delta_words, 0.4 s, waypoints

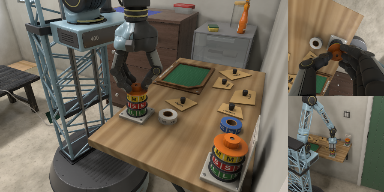R -21 282 557, 0 100 1, -98 0 19, 26, tips 0 -23 176, 30 20 177, 0 27 179, -30 20 177. Camera 400, 0 51 86, 100 0 0

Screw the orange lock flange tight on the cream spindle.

R down 1 cw 48 close 15t500503499i500500500m500492498r500500500
